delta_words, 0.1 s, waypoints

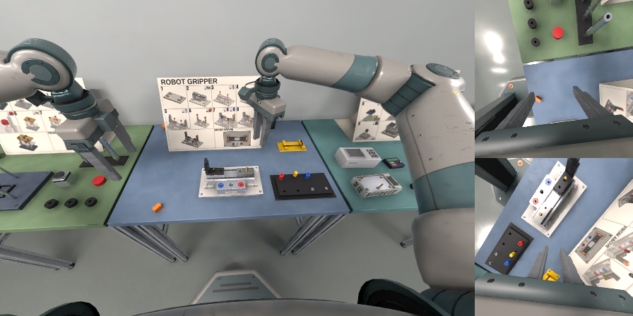R 82 379 440, 0 100 -1, -52 1 85, 30. L -339 356 310, 0 100 0, -5 0 100, 99. Base. Camera 513, 0 74 67, 100 0 0

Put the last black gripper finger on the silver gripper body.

R right 63 down 18 away 103 cw 52 tipright 1 L right 0 tipaway 0 B500500500
